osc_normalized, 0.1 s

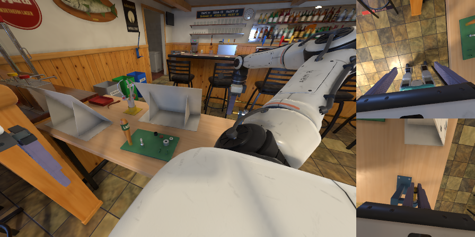R 77 -733 1041, 0 0 -100, 4 -100 0, 11. L 372 -32 1156, 0 0 -100, 0 -100 0, 128. Base. Head -66 34. Camera 106 -80 1393, 34 -75 -57, -91 -41 0

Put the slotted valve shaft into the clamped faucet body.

[-0.015, 0.004, 0.000, 0.000, 0.000, 0.000, 0.88, 0.000, 0.000, 0.000, 0.000, 0.000, 0.000, -1.00, 0.000, 0.000, 0.000, 0.000, 0.000]
